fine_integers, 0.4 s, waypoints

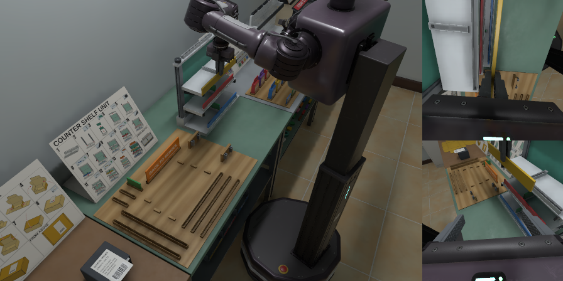R 417 -186 313, 11 84 -54, 99 -14 0, 110. L 503 42 308, 2 1 -100, -97 -24 -2, 5. Base. Camera -380 1006 1137, 50 -52 -69, -72 -70 0
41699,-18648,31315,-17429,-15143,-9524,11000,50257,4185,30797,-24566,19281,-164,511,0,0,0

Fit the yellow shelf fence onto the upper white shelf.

41671,-18683,31311,-17432,-15148,-9519,11000,55780,-1778,30005,-24598,19134,-310,47,4,0,2
